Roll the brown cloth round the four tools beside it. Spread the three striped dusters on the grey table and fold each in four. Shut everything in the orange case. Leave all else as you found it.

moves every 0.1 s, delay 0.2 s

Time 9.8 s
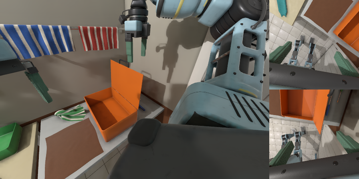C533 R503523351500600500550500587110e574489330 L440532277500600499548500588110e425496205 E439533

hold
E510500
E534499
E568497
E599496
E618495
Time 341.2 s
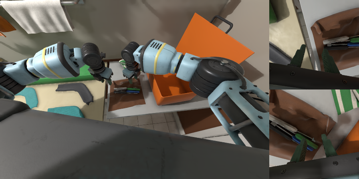C557 R499613344502600507570494571038e559548294 L457610336501599511595502470043e387555297 E509557

R504497507504517503503 L503500507502489499500e504499503
R504497507504517503500 L504500508502489499500e505498504
R504498507503516503500 L504501507502489499500
R504498507503516504500 L504502507502489499500
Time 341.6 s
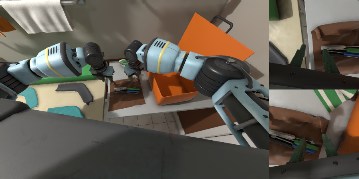C557 R501612347499599512586494550041e561547294 L458610339500599514599502486043e389555298 E509557

R504497507503517504500 L503500507503489499500
R505498507503517503500 L503500507503489499500
R505498507503516503503 L504501506502489499500
R503498506503513503500 L503501506501491500500
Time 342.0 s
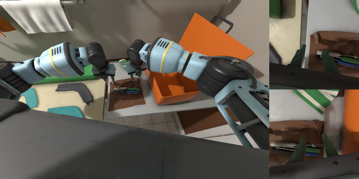C557 R503611350498599517596498527041e564547294 L460610342499598518600500503043e391557299 E509557

R502498504502509502500 L502500504501494500500
L501499502501497500500
R501500500500501500500
hold
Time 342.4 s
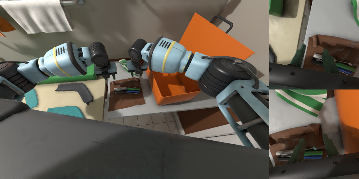C557 R504610351497598520599500513044e565547294 L460610344497598519599500513043e393557300 E509557

hold
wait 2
R500504501 L500504501501500500500
R500509502501500500500 L500509502
R500515502502500500500e499504499 L500515503502500500500
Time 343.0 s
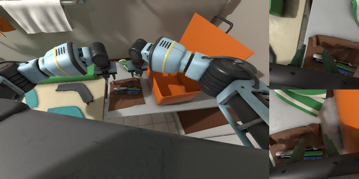C557 R504611352497598520599500513044e565547294 L461611344497598520599500513043e393558300 E509557

R500518503503500500497 L500518503503500500500
R500518504503500500500 L500520503503500500500
R500518503502500500500 L500519503502500500500
R500515502 L500515503
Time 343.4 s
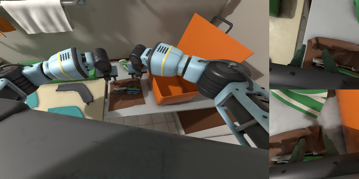C557 R504618353497597523599500513041e564551293 L461618346497597523599500513043e394561299 E509557

R500512501501500500500 L500512502501500500500
R500510501 L500511501
R500510501 L500510500
R500508501 L500508501
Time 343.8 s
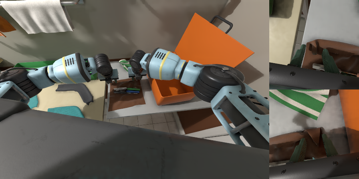C557 R504624353497597524599500513041e563554293 L461624346497597525599500513043e394564298 E509557

R500505500 L500506501
R500503500
hold
hold
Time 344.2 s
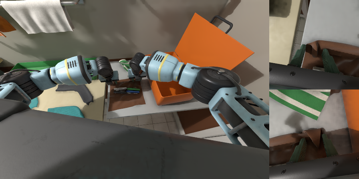C557 R504627354497597524599500513041e562555292 L461627347497597525599500513043e395565298 E509557

hold
R500500500500500500489 L500500500500500500487
hold
hold
hold
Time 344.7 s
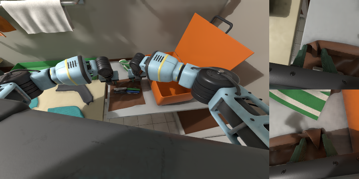C557 R504627354497597524599500513030e562556292 L461627347497597525599500513030e395565298 E509557

R501500500500500500488 L500500500500500500489
hold
hold
hold
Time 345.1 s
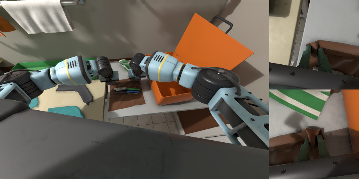C557 R504627354497597524599500513018e563556292 L461627347497597525599500513019e395565298 E509557

R500500500500500500491 L500500500500500500490
hold
hold
hold
hold
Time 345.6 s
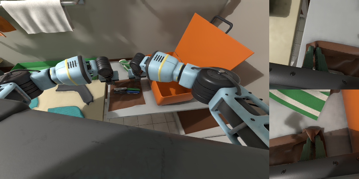C557 R504627354497597524599500513008e563556292 L461627347497597525599500513007e395565298 E509557

hold
hold
hold
hold
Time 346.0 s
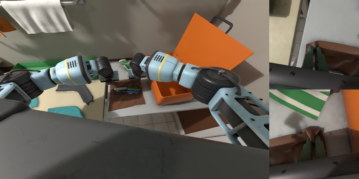C557 R504627354497597524599500513008e563556292 L461627347497597525599500513007e395565298 E509557

hold
hold
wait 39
R500500500500500500495 L500500500500500500495
hold
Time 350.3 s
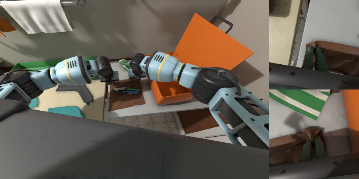C557 R504627354497597524599500513008e563556292 L461627347497597525599500513007e395565298 E509557

hold
hold
hold
R502500501
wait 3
R503498500 L499499499
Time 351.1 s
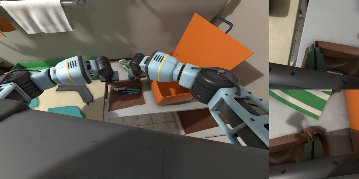C557 R503626353497597524599500513003e562556292 L461627347498597525599499513002e395565298 E509557

R503496499 L499497498
R502493497 L499494497
R501491495 L499492495
R501489495 L500490495e498493502
R501488494 L501489495
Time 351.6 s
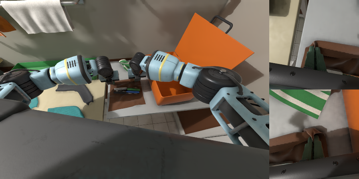C557 R503624352497597524599500513003e564554293 L461625346498597525599499513002e394564298 E509557

R501489493 L501490494
R501490491501500500500e509491501 L501491493
R501492489 L501493492501500500500
R501494488502500500500 L502494491502500500500
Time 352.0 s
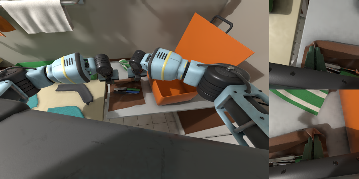C557 R503620349497597525599500513003e567551293 L462620343497597525599499513002e393562299 E509557

R502496487 L502496490502500501500
R502495486502500500500 L502497489502500501500
R502496486502500501500 L501497489502500500500
R501497485503500501500 L501497489503500500500
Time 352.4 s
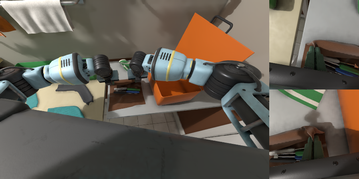C557 R504617344497596527599500513003e573549293 L463618339497596527599500513002e393562298 E509557

R502498486504500500500 L501499489504500501500
R502499487505500500500 L501501489505500501500
R502501487507500501500 L501502489506500501500
R501503487508500501500e510499498 L501503488507499501500
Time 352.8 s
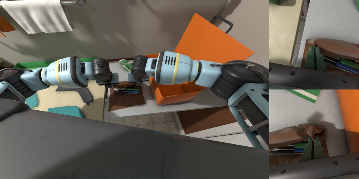C557 R505616337496595532599500513003e577549292 L463617334496595532599500513002e391563297 E509557

R502503487508500501500 L502503488508499501500
R502502488508500501500 L502503489508500501500
R502504489507500501500 L501504490508500501500
R501505490508500500500 L501504491508500501500
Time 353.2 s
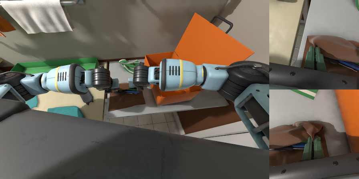C557 R506617331494590542599500513003e582550291 L464618329495590542599500513002e391565296 E509557

R501506491508501500500 L501505493508500501500e502505499
R501506493508501501500 L501506494507500501500
R501507494508500501500 L501506495507500501500
R501507494508500501500 L501506494507500501500
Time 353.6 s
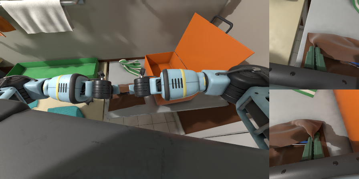C557 R506619327494585552599500512003e583553290 L464620326494585553599499513002e392568295 E509557

R501506494507500501500 L501506495508500501500
R501506495507500501500 L500506495508500501500
R501506497507500501500 L500505497507500501500
R500506498507500501500 L500505499506500501500
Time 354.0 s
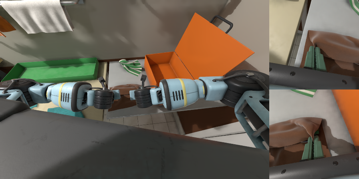C557 R507622324492579561599500512003e584557289 L465623323493578562599499513002e393572294 E509557

R500505499506500500500 L500505501506500501500
R500505500506500500500 L500505500506500501500
R500504500504500501500 L500503500
R500503500503500501500e499500500 L500502500502499500500
